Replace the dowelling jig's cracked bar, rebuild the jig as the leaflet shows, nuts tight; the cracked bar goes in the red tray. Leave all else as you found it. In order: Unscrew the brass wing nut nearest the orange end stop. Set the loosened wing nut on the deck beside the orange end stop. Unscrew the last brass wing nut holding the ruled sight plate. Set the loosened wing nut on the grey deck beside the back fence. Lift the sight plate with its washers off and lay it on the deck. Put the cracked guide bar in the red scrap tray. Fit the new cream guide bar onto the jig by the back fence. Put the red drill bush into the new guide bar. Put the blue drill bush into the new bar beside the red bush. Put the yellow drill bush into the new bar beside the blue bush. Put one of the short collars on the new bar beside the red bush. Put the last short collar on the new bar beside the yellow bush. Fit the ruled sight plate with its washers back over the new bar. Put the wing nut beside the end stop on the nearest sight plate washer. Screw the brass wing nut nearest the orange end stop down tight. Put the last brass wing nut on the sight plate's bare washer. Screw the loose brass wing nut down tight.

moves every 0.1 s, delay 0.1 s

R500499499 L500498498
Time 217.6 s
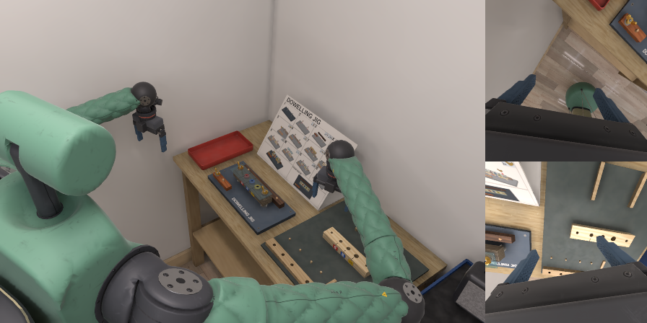C540 R578762508500600500583500444110e590716381 L416743564500600500583500444110e301714518

B500500495
B500500483
B500500468
B500500453
B500500441
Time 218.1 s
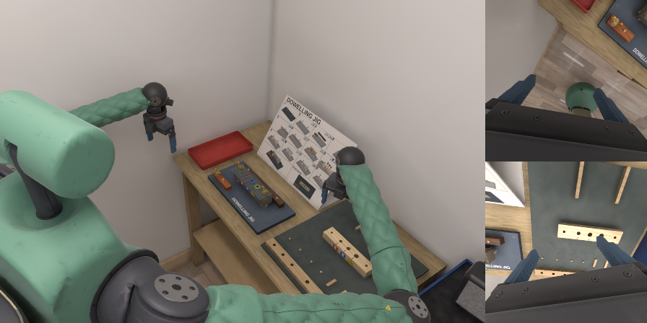C540 R587761496500600500579500439110e590716373 L429743563500600500579500439110e309714524

B500500433
B500500431
B500500431
B500500435
B500500445
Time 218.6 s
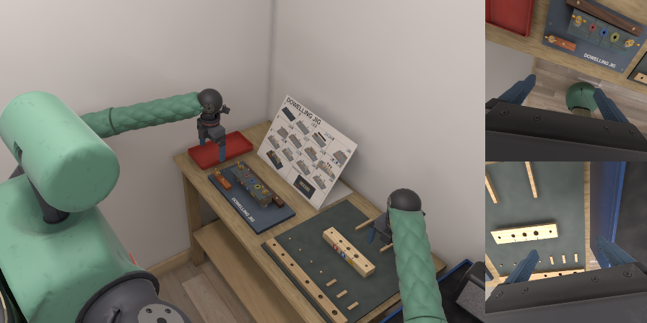C540 R614762449500600500562500421110e587716329 L478743552500600500562500421110e350714543

B500500458
B500500474
hold
hold
hold
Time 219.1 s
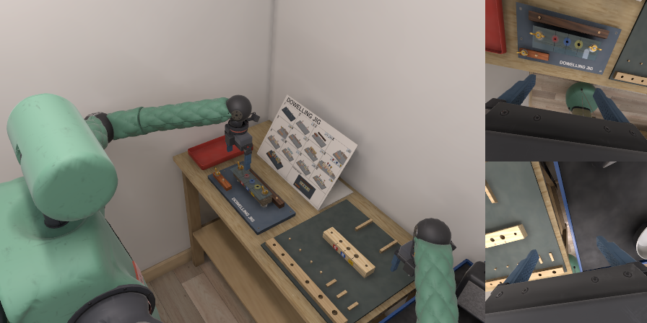C540 R622762427500600500553500415110e581716307 L497743543500600500553500415110e373714549

hold
hold
hold
R501496489 L502501503500510500500 B500500500
R502493480 L505505509500521500500
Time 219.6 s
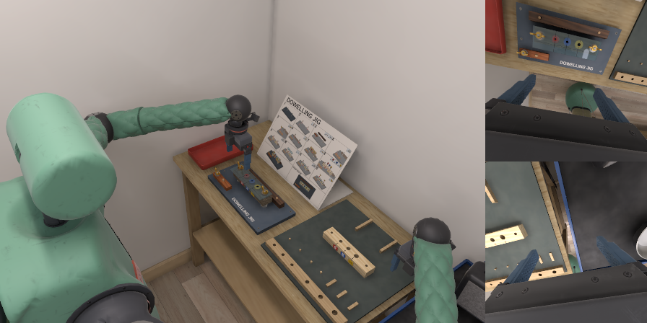C540 R622762426500600500553500415110e581716306 L498743544500600500552500414110e374714549

R503489468 L507506511501527500500
R504487460 L507506511501529500500
R505486457 L507506512500529500500
R505488460 L507507512500529500500
R503491472 L506506510500525500500
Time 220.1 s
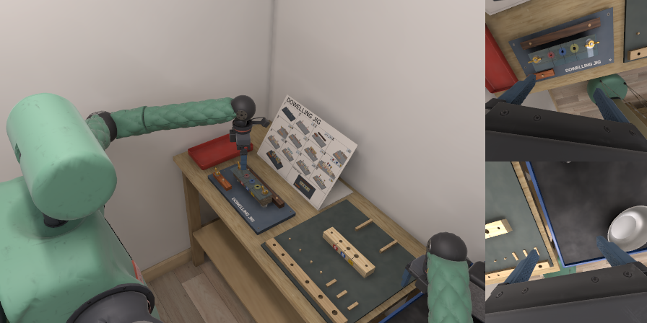C540 R624756408500600500553500415110e580712291 L502748550499600500503500400110e376713550

R502494483 L505504508500520500500
R501496491 L503503505500512499500
hold
L499498499501500500500
hold
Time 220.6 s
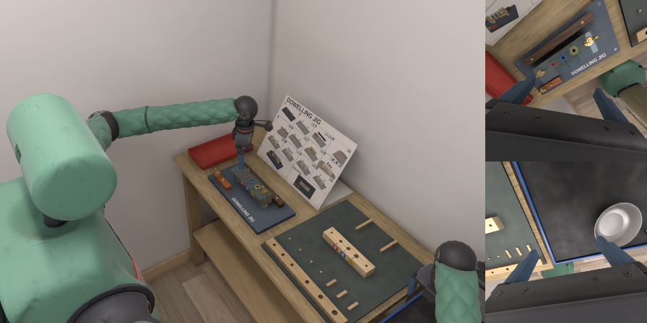C540 R625754402500600500553500415110e579710284 L504750554500600500479500402110e378713550

L499498499
hold
hold
R499498498 L499497498
hold
R499498498 L498497498
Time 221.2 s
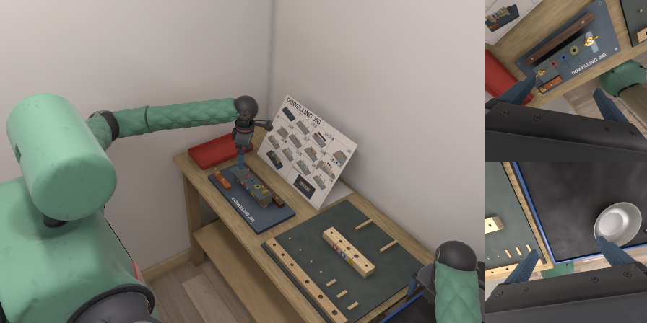C540 R625754402500600500553500415110e579709284 L503750553500600500479500402110e378713550

hold
hold
hold
L499511503500500500493
L498524510500500500464
L495531524
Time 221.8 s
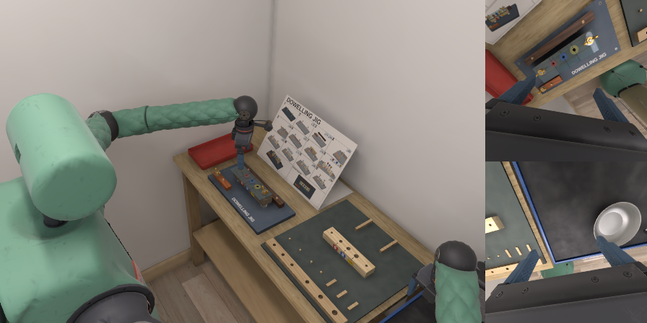C540 R625754401500600500553500415110e579709284 L503753555500600500479500402107e377714550

L492530536500501500460
L490532540500501500475
L492533535500500499493
L495530521
L497524508501500500500
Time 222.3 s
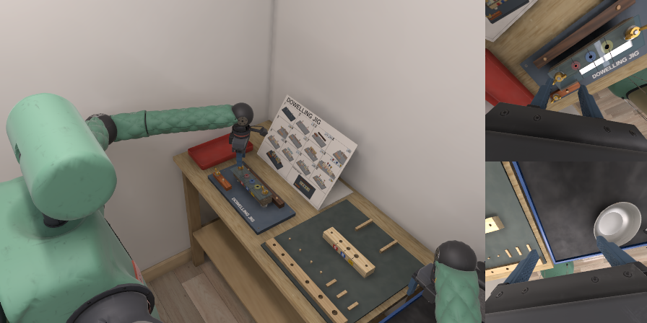C540 R625754402500600500553500415110e579709283 L500771573500600499479499402048e374717549

L499512500
L500503499
hold
hold
hold
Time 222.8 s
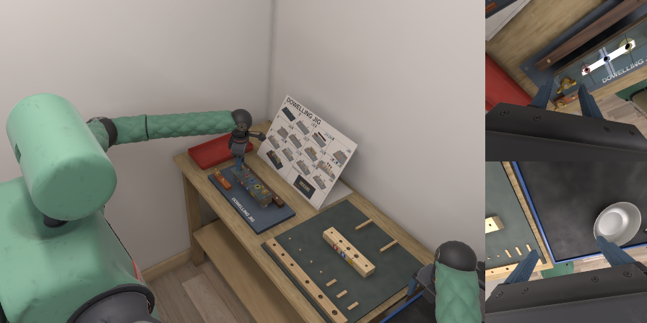C540 R625754402500600500553500415110e579709283 L499776574500600500478500402048e375718548

hold
hold
L500497498
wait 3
L495498497500500500492
L490498495
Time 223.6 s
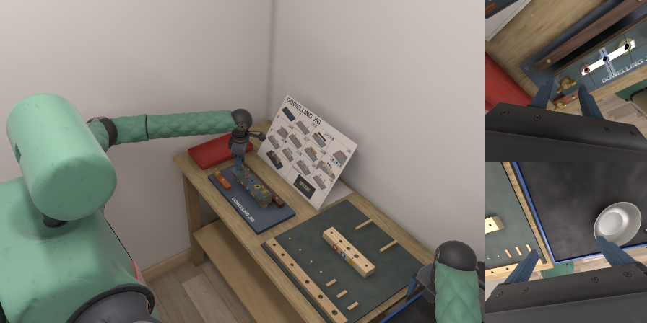C540 R625754402500600500553500415110e579709284 L499776573500600500478500402048e375718548

L482498489
L479498483
L490499477
L505499474
L522499480
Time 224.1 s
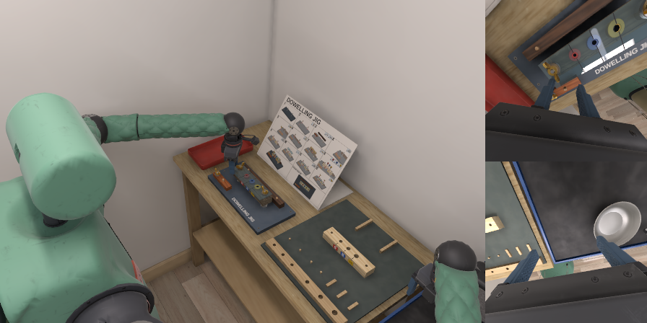C540 R625754401500600500553500415110e579709283 L494776565500600500479500402041e368716548

L531498492
L528498507
L515498519
L496497523e506496502
L480497520
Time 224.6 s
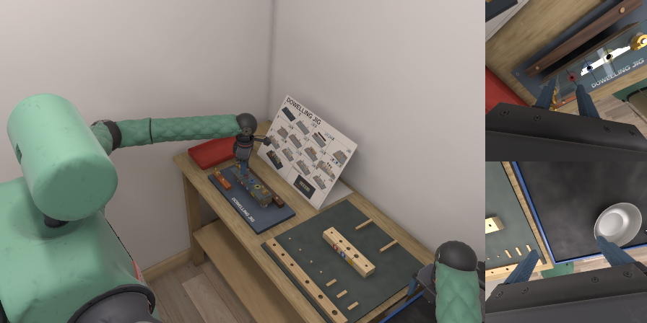C540 R625754402500600500553500415110e579710284 L504776568499600500479499402040e378720547

L471497509
L470498494
L481498482
L497498475
L516499477
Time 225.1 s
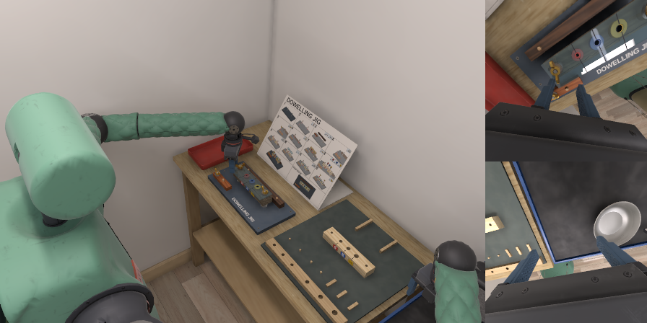C540 R625754401500600500553500415110e579709283 L493776567500600500478500402041e367714548

L528499485
L529498499
L522498513
L505497521
L488497523
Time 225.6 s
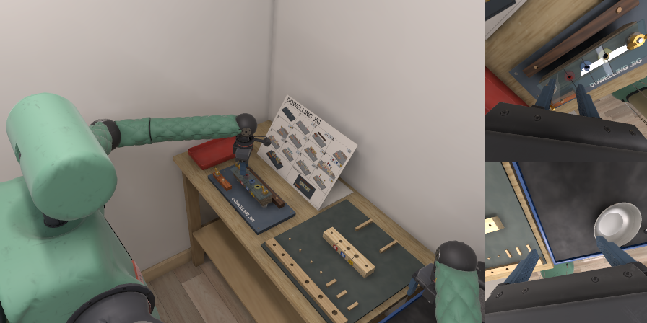C540 R625754402500600500553500415110e579709284 L504776567499600500479499402040e378720547

L474497515
L468497502
L474498487
L488499477
L507499476
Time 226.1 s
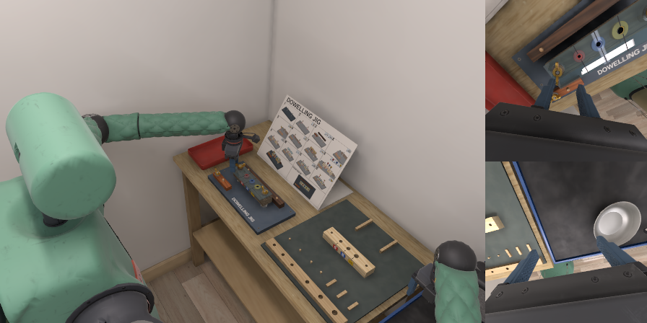C540 R625754401500600500553500415110e579709283 L493775569500600500478500402041e368715548

L522499480
L530498492
L528498506
L514497519
L496498523
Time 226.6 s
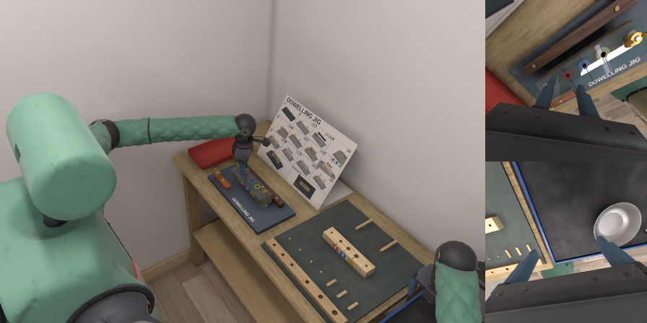C540 R625754402500600500553500415110e579709284 L504776567499600500478500402040e378720547

L479497519
L470497509
L471497494
L479499482
L498499475
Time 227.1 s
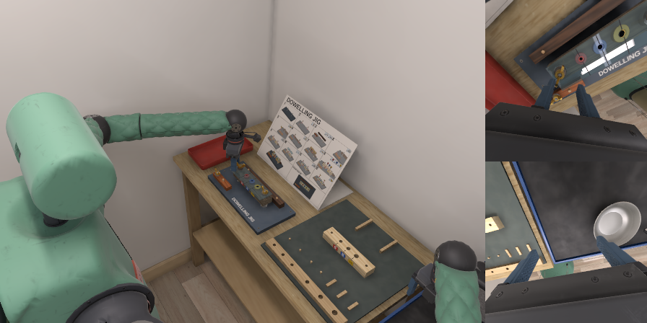C540 R625754401500600500553500415110e579709283 L493775569500600500478500402041e367715548

L515499476e520510500
L527498486
L530498499
L521498513
L505498522
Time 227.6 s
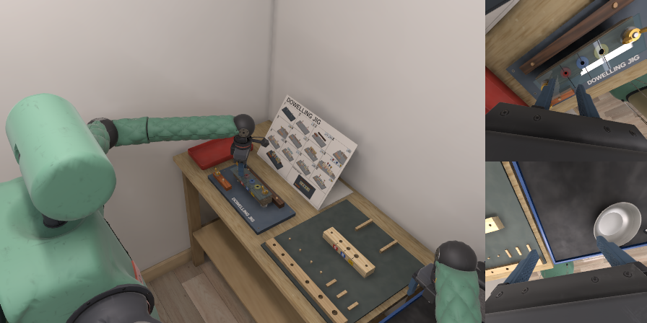C540 R625754402500600500553500415110e579710284 L503775564499600500478500402040e376719548

L487497522
L473497516
L470498501
L476498491
L500498497
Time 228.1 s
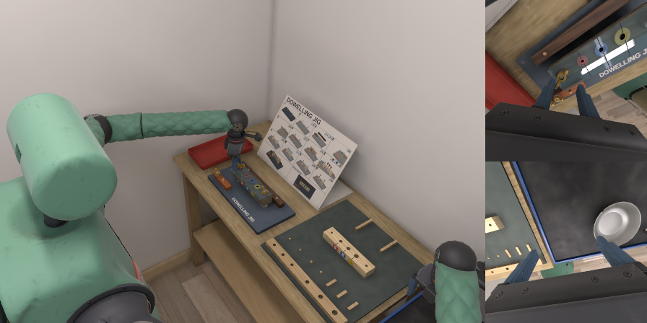C540 R625754401500600500553500415110e579709283 L493775570500600500478500402040e368715548

L521498510
L522499510
L509499504
hold
hold
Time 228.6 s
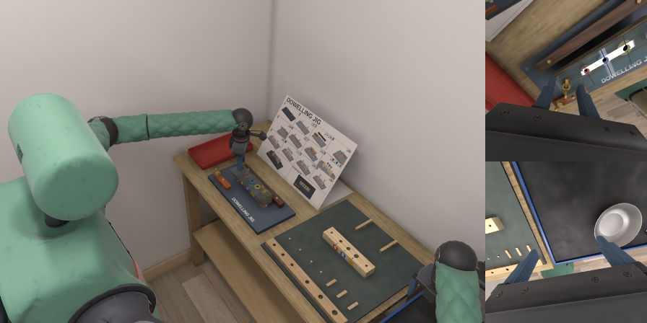C540 R625754402500600500553500415110e579710284 L500775574499600500478500402040e375717548

L498497499
hold
L501500499500497500500
L501502499500492500500
L500503499500488500492
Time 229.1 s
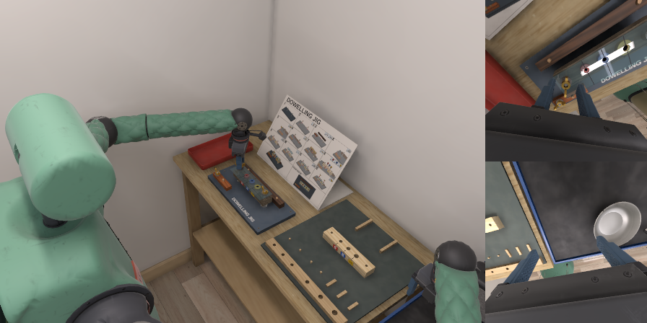C540 R625754402500600500553500415110e579710284 L500776574500600500483500401040e375718548

L499503499500486500500
L499502498500489500490
L499501498
hold
L499499499
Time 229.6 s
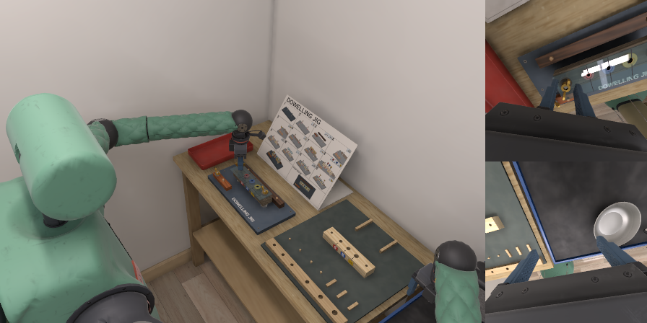C540 R625754402500600500553500415110e579709284 L500777574500600500498500400030e375719547

L499499499500500500470
hold
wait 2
L500497498
L500494498
L500492499
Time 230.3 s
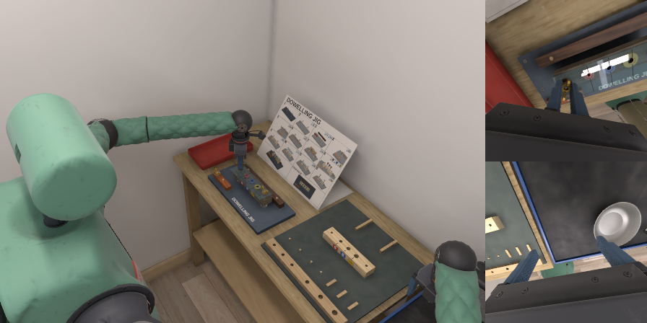C540 R625754402500600500553500415110e579710284 L500778574500600499498499400016e375719547

L499493499
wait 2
L500498499
hold
L498495501
L493489507
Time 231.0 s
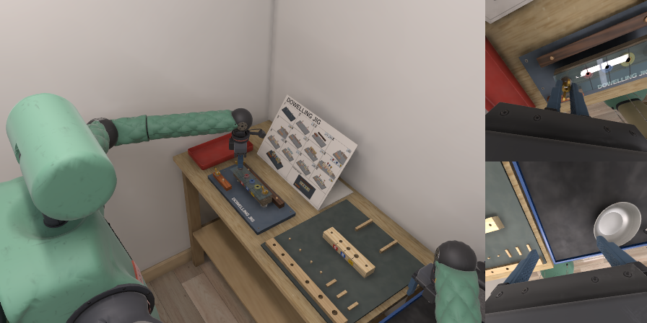C540 R625754402500600500553500415110e579710284 L500776574500600499498499400016e375719548

L486488516
L477497527
L474510530
L481523521
L492531510
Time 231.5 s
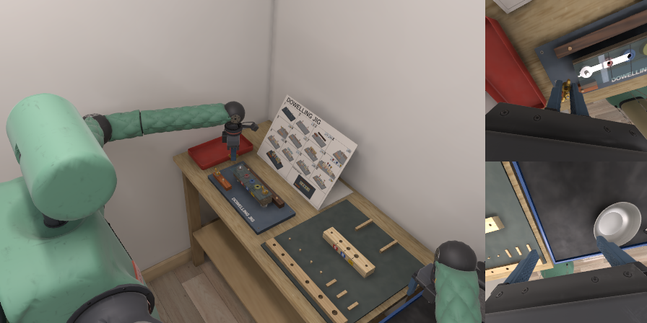C540 R625754401500600500553500415110e579710283 L490776585500600499498499400016e369715548

L497537503501500500500
L499536499
L500527498
L500518498
L499507499
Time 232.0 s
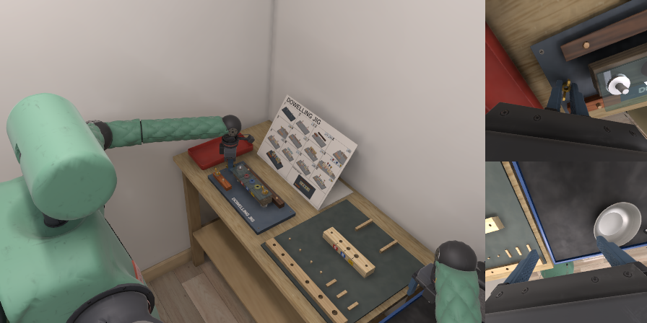C540 R625754402500600500553500415110e579710284 L489793587500600500498500400016e370721546

L499501499500500500516
hold
L500498499
hold
hold
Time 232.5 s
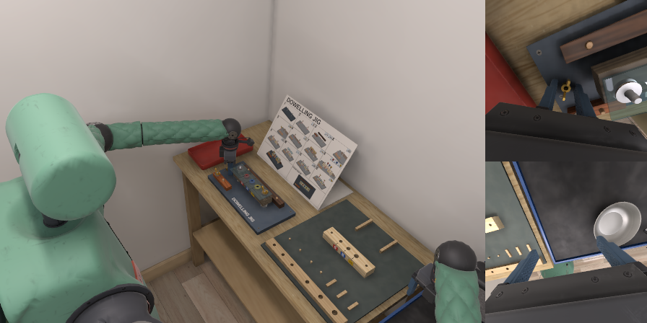C540 R625754402500600500553500415110e579710284 L489796587500600500498500400032e370722546

hold
L499483499
L499468499e504490505
L500458499
L501455496501500500503
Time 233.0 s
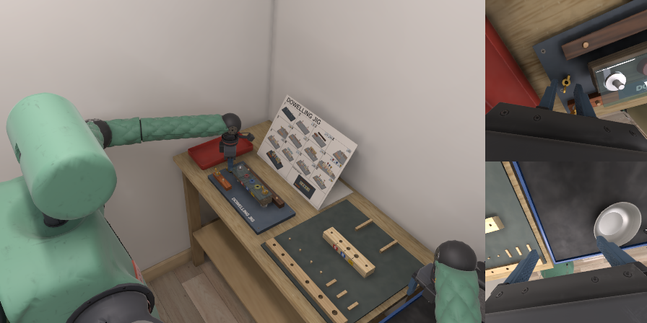C540 R625754402500600500553500415110e579709283 L489788587500600500498500400032e369719547

L507458488500501500500
L515463477500502500506
L525474462500504500500
L532485453500505500503
L535491448500506500500
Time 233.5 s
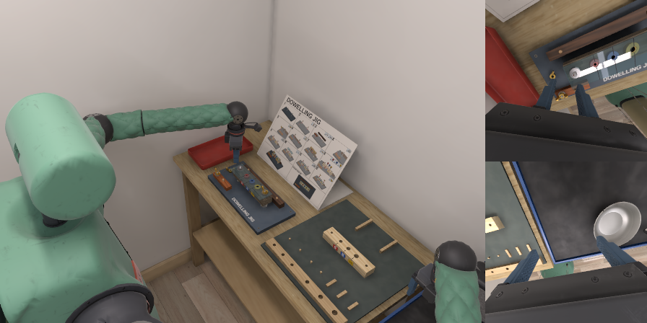C540 R625754401500600500553500415110e579709283 L497770575500600500494500400041e372715549

L535492447500506500504
L535492447500506500500
L535494447500506500503e542516495
L533501451499506500500
L528510457499505500500
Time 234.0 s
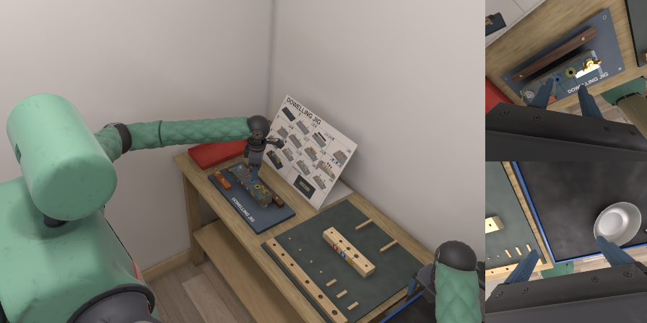C540 R625754402500600500553500415110e579709284 L518768545500600500482500402048e392725546

L517519474500503500500
L507523487
L500515497
L498505500
hold
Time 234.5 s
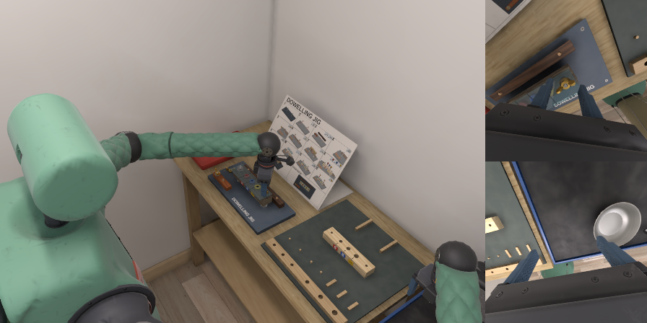C540 R625754401500600500553500415110e579709283 L523776538500600500479500402048e396730543

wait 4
L499499500
hold
hold
hold
L494498498500500500492
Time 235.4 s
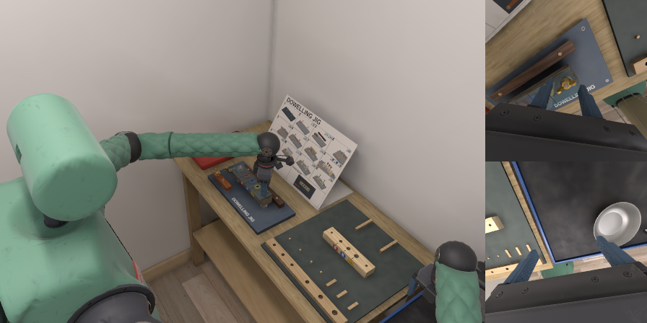C540 R625754401500600500553500415110e579709283 L523776538500600500479500402048e396730543

L488498495
L481498490
L480498484
L490498477
L506499475
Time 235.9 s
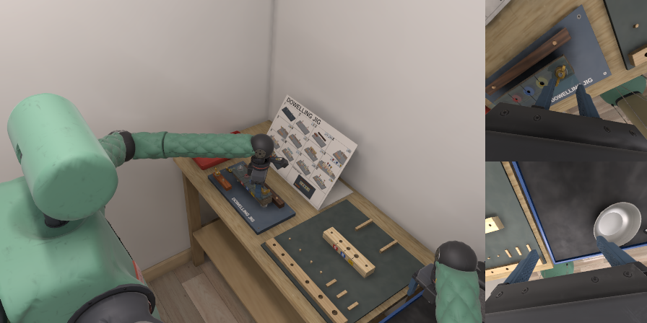C540 R625754401500600500553500415110e579709283 L516776533500600500479500402040e390729544

L522499481
L530498492
L527498506
L515498519
L495498524
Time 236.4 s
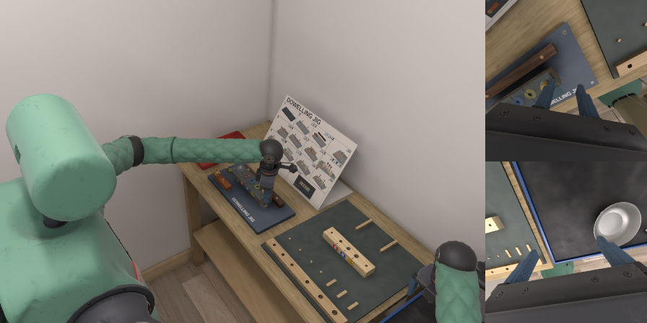C540 R625754402500600500553500415110e579709284 L527776530499600500479500402039e401732542

L480498521
L470498510
L469498496
L481498483
L497499475
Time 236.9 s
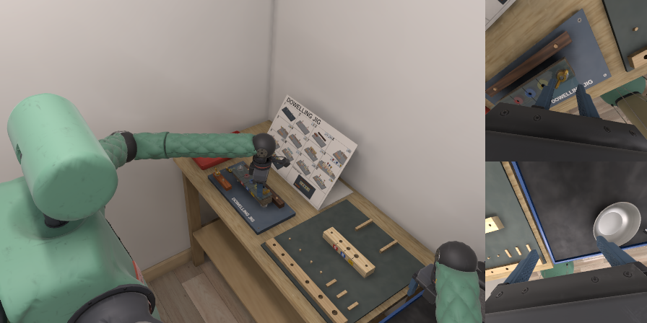C540 R625754401500600500553500415110e579709283 L516776535500600500479500402040e390729544

L515499476
L527499485
L529498500
L522498513
L505498522
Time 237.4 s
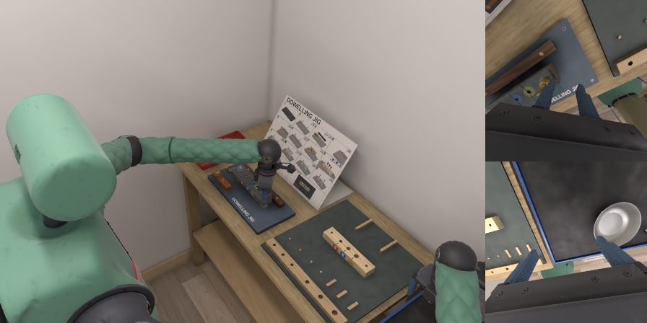C540 R625754402500600500553500415110e579709284 L526776529499600500479500402040e401733542

L488498523
L474498516
L468498503
L474498488
L489498478
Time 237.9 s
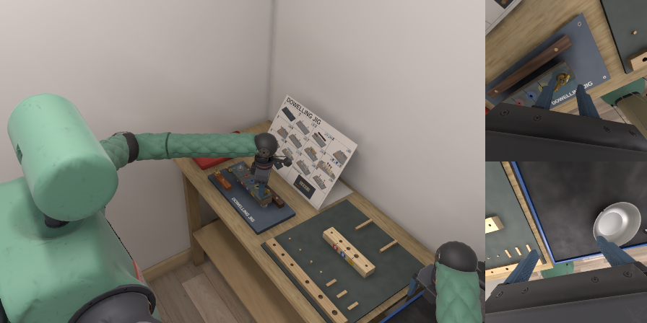C540 R625754401500600500553500415110e579709283 L519776536500600500479500402040e392730544

L507499476
L522499480e531509495
L529499493
L527498507
L513498519
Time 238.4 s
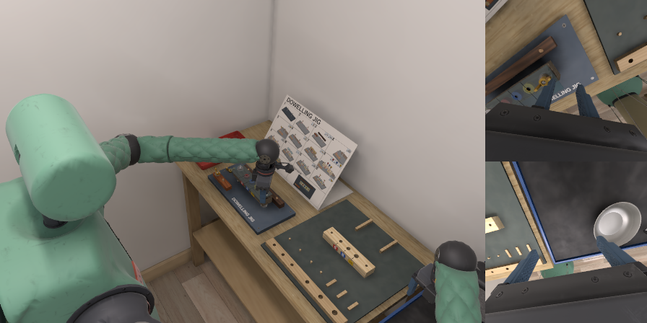C540 R625754402500600500553500415110e579710284 L525776528499600500479500402040e401732542

L495498524
L479497520
L470497509
L472498494
L481499482
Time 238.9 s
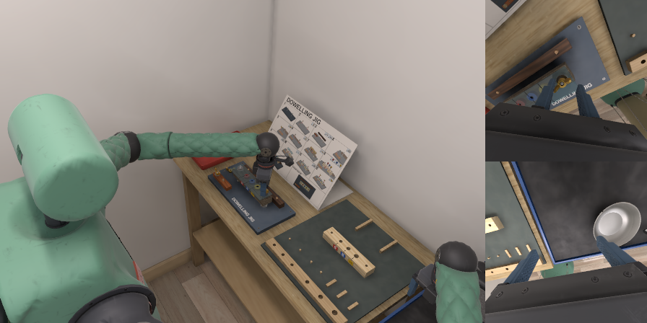C540 R625754401500600500553500415110e579710283 L520775536500600500479500402040e394729544

L498499476
L515499477
L527499486
L529499500
L520498514
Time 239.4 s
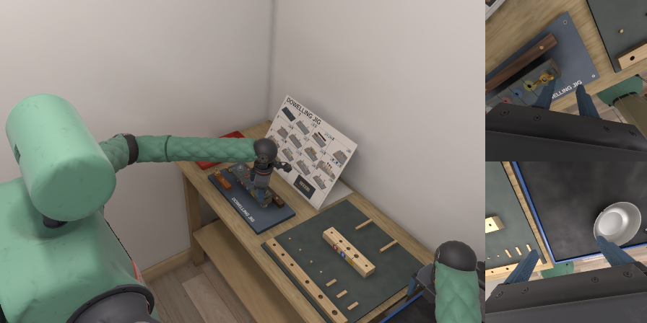C540 R625754402500600500553500415110e579710284 L522776528500600500479500402040e396732542

L505498523
L487497522
L473498515
L469498502
L474499492500500500503
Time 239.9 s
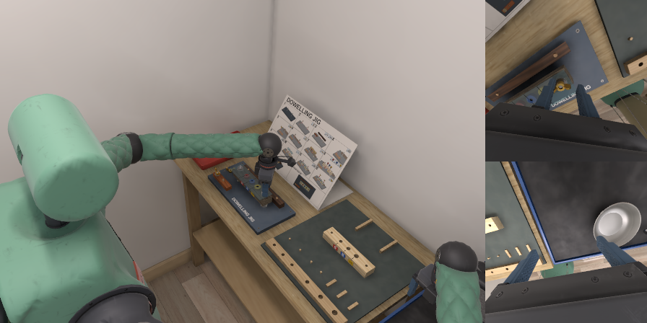C540 R625754401500600500553500415110e579710283 L520775536500600500479500402040e392729544

L500498499
L521499512
L521499511
L509499504
hold
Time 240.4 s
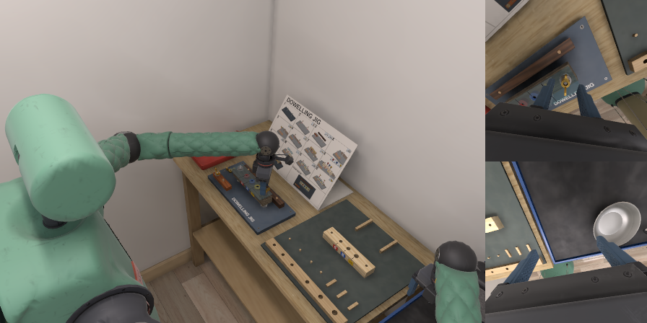C540 R626754402500600500553500415110e579710284 L523776538499600500479499402043e396730543

hold
hold
hold
hold
hold
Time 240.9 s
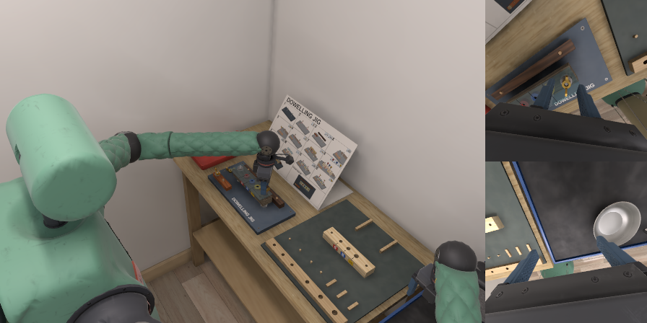C540 R625754401500600500553500415110e579710283 L523775538500600500479500402043e396730543

hold
L499499499500497499500
L499501499500492499500
L498503499500488500489
L499504499500487500500
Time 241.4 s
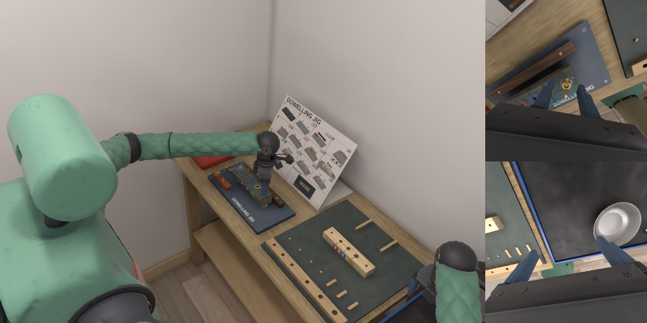C540 R625754401500600500553500415110e579710283 L523776538500600500486500401043e396731543

L500503500500490500500
L500501500
hold
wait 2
L499499499
L499499499500500500468
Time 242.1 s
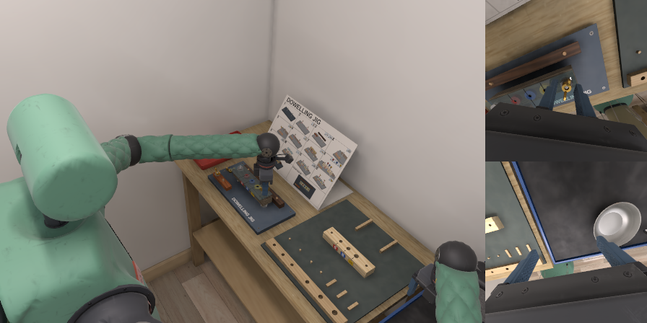C540 R625754401500600500553500415110e579710283 L523778538500600500498500400032e396732542

hold
hold
L499499500
L499498500
L499495500
L499493500
